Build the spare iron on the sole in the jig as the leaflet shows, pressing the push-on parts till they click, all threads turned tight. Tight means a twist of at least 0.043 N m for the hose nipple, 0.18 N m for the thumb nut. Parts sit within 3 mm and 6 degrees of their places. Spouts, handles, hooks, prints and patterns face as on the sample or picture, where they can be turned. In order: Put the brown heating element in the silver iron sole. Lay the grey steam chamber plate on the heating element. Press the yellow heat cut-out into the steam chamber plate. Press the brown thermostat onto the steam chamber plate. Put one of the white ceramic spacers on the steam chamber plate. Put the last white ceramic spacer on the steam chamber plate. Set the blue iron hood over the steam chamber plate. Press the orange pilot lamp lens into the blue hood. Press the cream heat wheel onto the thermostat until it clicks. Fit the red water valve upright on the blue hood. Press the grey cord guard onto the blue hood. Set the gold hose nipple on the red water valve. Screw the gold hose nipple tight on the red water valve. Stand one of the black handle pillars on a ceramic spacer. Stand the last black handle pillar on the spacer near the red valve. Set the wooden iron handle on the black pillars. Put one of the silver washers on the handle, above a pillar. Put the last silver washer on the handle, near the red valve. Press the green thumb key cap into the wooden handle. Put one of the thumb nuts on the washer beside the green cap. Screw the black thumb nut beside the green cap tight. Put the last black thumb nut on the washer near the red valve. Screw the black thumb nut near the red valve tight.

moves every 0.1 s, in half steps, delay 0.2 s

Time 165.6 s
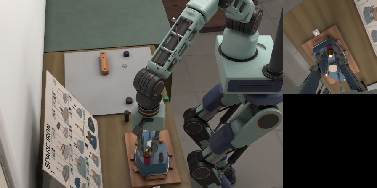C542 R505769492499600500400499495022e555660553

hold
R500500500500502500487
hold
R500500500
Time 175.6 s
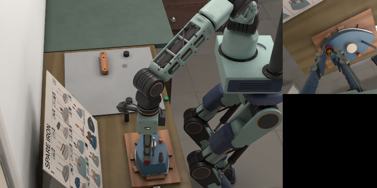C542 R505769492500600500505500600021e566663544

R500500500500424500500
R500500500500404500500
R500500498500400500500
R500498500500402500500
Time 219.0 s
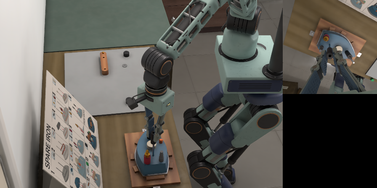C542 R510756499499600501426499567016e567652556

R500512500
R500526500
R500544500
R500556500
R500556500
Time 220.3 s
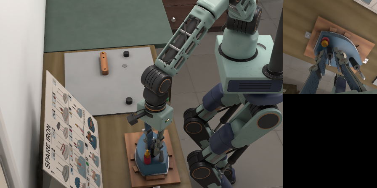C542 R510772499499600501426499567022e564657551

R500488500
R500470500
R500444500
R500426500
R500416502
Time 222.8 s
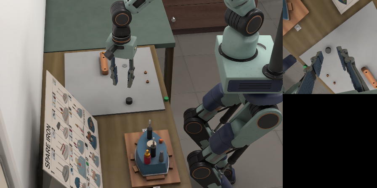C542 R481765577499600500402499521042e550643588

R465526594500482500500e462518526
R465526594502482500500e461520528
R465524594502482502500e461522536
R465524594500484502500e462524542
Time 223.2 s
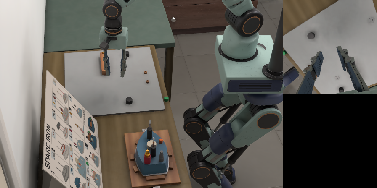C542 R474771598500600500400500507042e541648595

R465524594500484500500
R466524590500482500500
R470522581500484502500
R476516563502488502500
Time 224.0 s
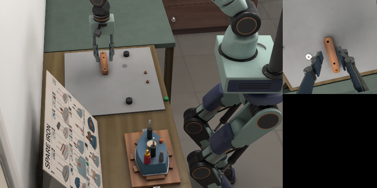C542 R462779630500600500401500486042e529657610

hold
hold
R500506500
R500516500
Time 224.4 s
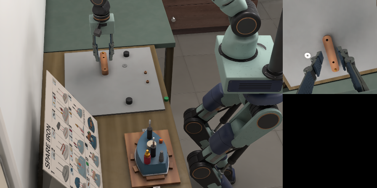C542 R462779630500600501401500486042e529657610

R500528500
R500538500
R500538500
R500532500
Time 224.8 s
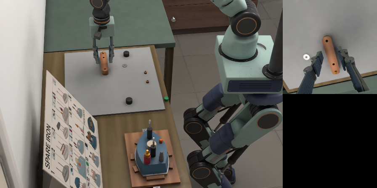C542 R462785630500600501401500486042e527659610

R500522500
R500512500
hold
hold
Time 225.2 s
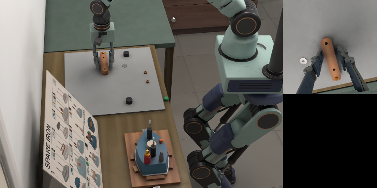C542 R462790630500600501401500486042e525662611

R500500500500500500473
hold
hold
hold
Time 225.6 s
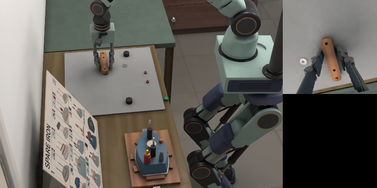C542 R462790630500600501401500486031e525662611

hold
hold
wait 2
R500490500
R500480498
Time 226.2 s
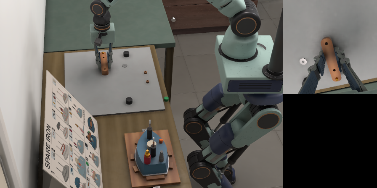C542 R462790630500600501401500486027e525662611

R506468483e515482485
R513460467e524472474
R522458440e533466465
R532462419e540464460
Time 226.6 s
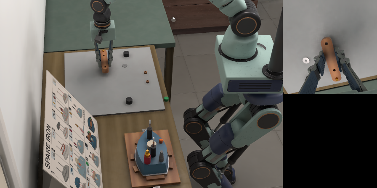C542 R463784627499600501401500486027e528658608

R537466406500500498500e542468456
R537468404
R537468404
R539468404
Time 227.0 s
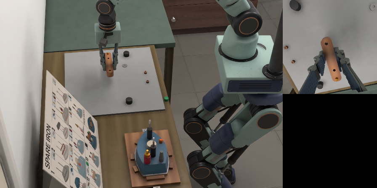C542 R470776608500600501401500486027e537650599

R539466402
R539468402
R539468400
R537468402
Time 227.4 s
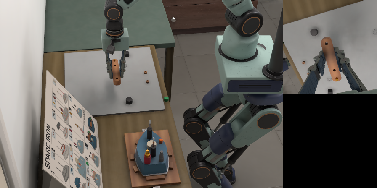C542 R479769587500600501401500486027e547645592

R537468404
R537468404e533490469
R539466400
R537468402
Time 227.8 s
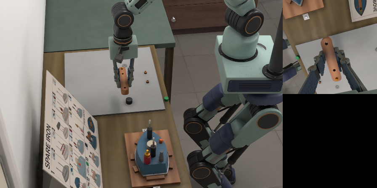C542 R487762565500600501401500486027e555642586

R537468402
R537468404
R539468402
R539468402
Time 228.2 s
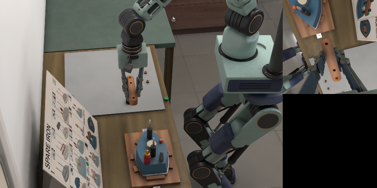C542 R495755544500600501401500486027e561641581

R537468402
R537468402500498498500
R537472404
R534478412500500500500
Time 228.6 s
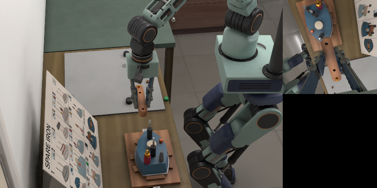C542 R503748523500600501401500486027e563642574

R528494433e509516465
R518510456
R508520477
R501518492
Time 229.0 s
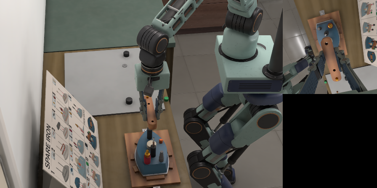C542 R509746508500600501401500486027e565646567

R500512500
hold
hold
hold
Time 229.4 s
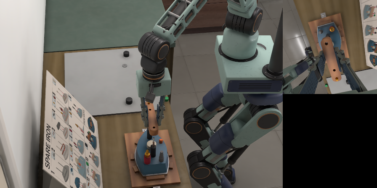C542 R509749507500600501401500486027e564646566

R500508500
R500516500
R500524500
R500526500
R500524500
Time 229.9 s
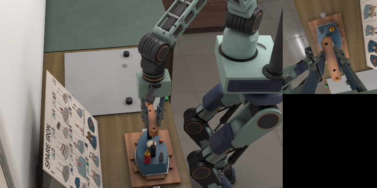C542 R509751507500600501401500486027e563647565

R500520500
R500520500
R500522500
R500520500
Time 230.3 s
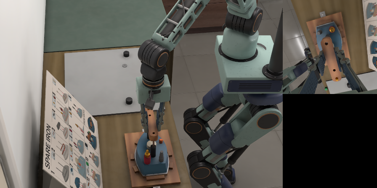C542 R509756507500600501401500486027e562648564

R500514500
hold
hold
hold
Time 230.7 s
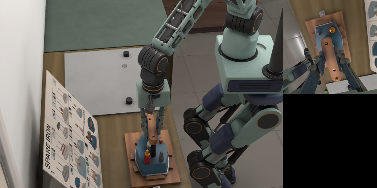C542 R509760507500600501401500486027e561649563

R500506500
R500512500
R500518500
R500520500
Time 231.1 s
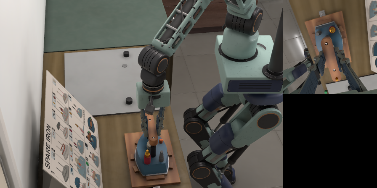C542 R509762507500600501401500486027e561650563

R500518500
R500510500502500500510
R500502500500500500509
R500502500500500500500
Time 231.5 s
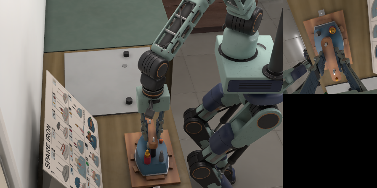C542 R509765507500600501401500486027e560651561

hold
hold
hold
R500488500
R500472500
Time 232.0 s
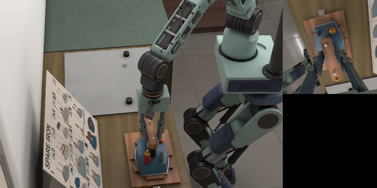C542 R509765507500600501401500486036e560651561

R500450500
R500436502
R495436507
R485444515
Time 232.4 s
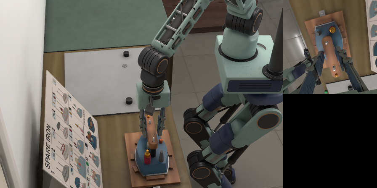C542 R509758507500600501401500486036e562648565

R467470533
R449498551
R438522562500498500500
R432532567500498500491e471508509
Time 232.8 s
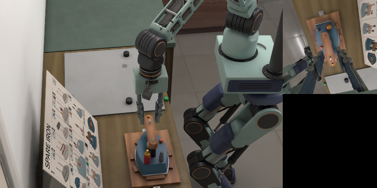C542 R504748512500600501401500486036e561646569

R431534571
R430534569
R429534571500498500500
R430534569
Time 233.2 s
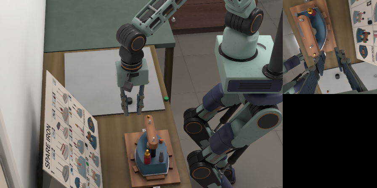C542 R489755527501600501401501485027e553648571

R430532569
R431534571500500502500
R430534569
R429534571500498502500
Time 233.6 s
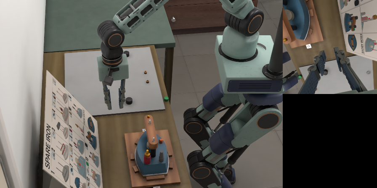C542 R474762542501600501401501484027e543653575

R431532571
R429534573
R429534571e452542521
R430534569498498502500e452544521
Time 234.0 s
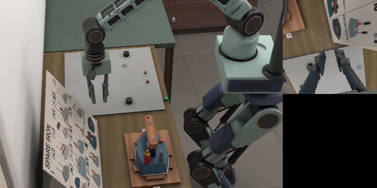C542 R459769558501600501401501483027e532661580

R430534569e450548527
R432532569
R434532567
R440530560
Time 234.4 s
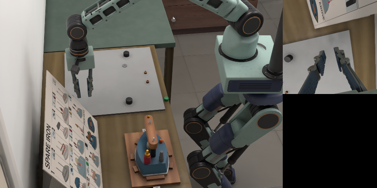C542 R444777573501600500402501482027e521672586

R454522545
R471514529
R485506513
hold
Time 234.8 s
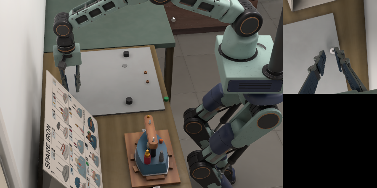C542 R432782584501600500402501482027e513682592

hold
hold
R500508500
R500518500500498500500
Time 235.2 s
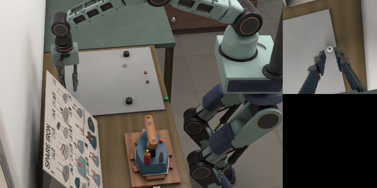C542 R431783585500600500402500482027e513682592

R500530500
R500536500
R500534500
R500526500
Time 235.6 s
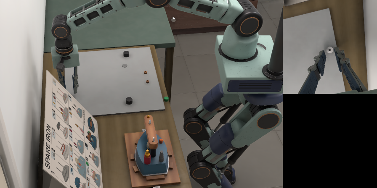C542 R431787585500600500402500481027e512685592

R500520500
R500516500
R500518500
R500522500
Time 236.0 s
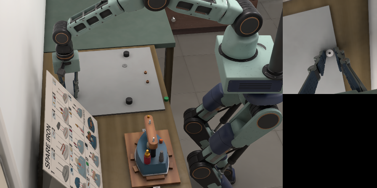C542 R431792585500600500402500481027e511687592

hold
R500522500500500500490
hold
hold
R500522500500500500495
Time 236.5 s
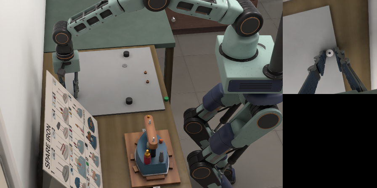C542 R431792585500600500402500481027e511687592

hold
R500516500
R500510500
R500500500
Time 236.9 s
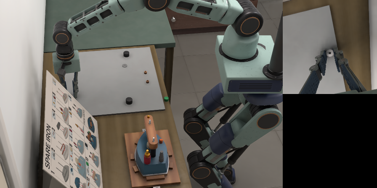C542 R431792585500600500402500481021e511687592

R500488500
R500482500
R500484500
hold
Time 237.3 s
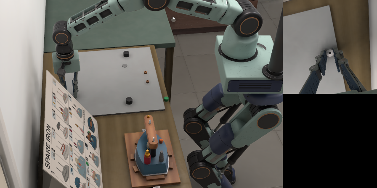C542 R431790585500600501402500481019e512685592

hold
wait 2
R500500500500500500508
hold
hold
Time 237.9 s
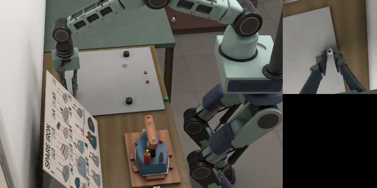C542 R431789585500600501402500481019e512685592

hold
hold
R500502500500504500500
R500502500500512500500
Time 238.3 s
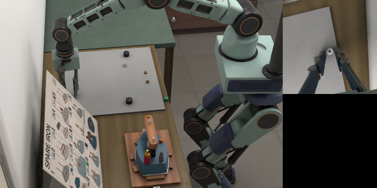C542 R431789586500600501402500481027e512685592

R500504500500522500500
R500506500500528500500
R500510500500528500500
R502514500500520500500
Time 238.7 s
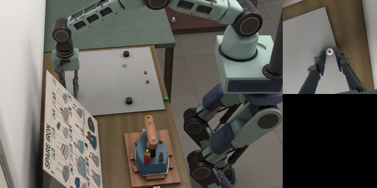C542 R431789586500600500400500496027e512685591

R502516500500512500500
R500518500
R500516500
R500520500
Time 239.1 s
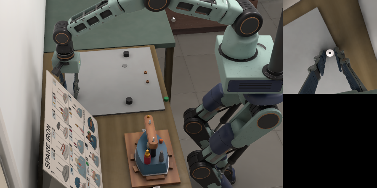C542 R431792585500600500400500506027e511686591

R500522500
R500522500500500500490
R500522500500500500490
R500522500500500500490
hold
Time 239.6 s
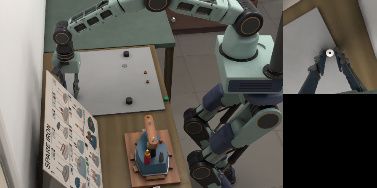C542 R431792585500600500400500506027e511687591

hold
R498518500
R498512500
R498502500500500500507
R498492500
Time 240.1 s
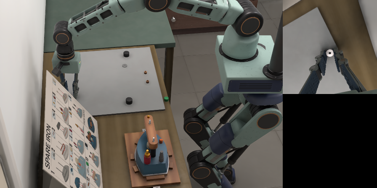C542 R432792585500600500400500506021e512686591

R498484500
R500480502
R500490502
R500496500
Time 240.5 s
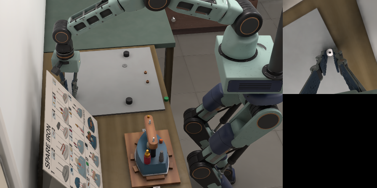C542 R431789585500600500400500506018e512685591

hold
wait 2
R500500500500500500509
hold
hold
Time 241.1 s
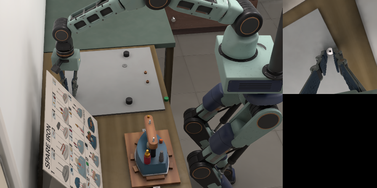C542 R431789586500600500400500506018e512685591

hold
R500502500500496500500
R500502500500490500500
R500504500500482500500
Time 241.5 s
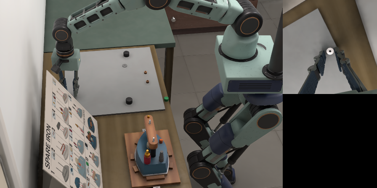C542 R431789586500600500400500506027e512685591

R498506500500474500500
R498510500500470500500
R500512500500476500500
R500514500500486500500
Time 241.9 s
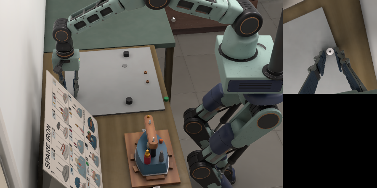C542 R431790586500600501400500490027e512685592

R500518500
R500518500
R500520500
R500522500
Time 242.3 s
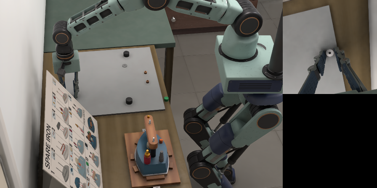C542 R431792585500600501402500481027e511687592

hold
R500522500500500500490
hold
hold
R498522500500500500493
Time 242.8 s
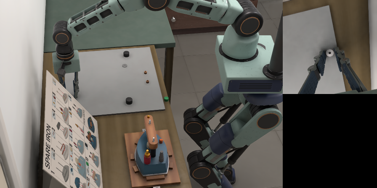C542 R431792585500600501402500481027e511687592

hold
hold
R498520500
R498514500
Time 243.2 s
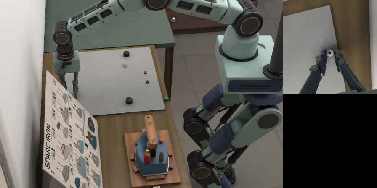C542 R431792586500600500402500481021e511687592

R498506500
R498494500
R498486500
R500482500
R500488500
